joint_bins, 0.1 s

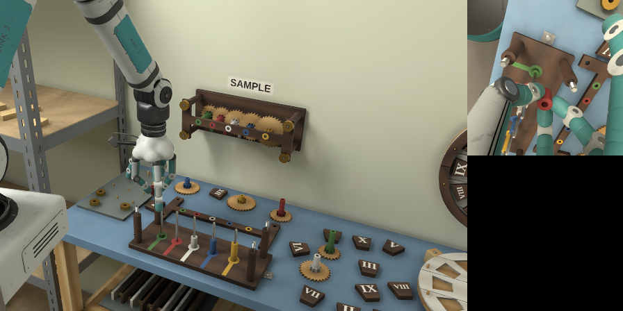R joints 22 24 121 1 35 24, 470 -166 151, 0 1 -100, 68 -73 -1, 11, tips 0 -14 146, 89 -29 145, 8 11 146, -8 11 146, -89 -29 145. Torso joints 778. Base. Camera -422 -462 688, 90 10 -43, 14 -99 6

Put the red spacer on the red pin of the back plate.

138 130 126 128 128 118 0 128 128 128 128 128 128 128 128 128 128 128 128 128 128 128 128 128 128 128
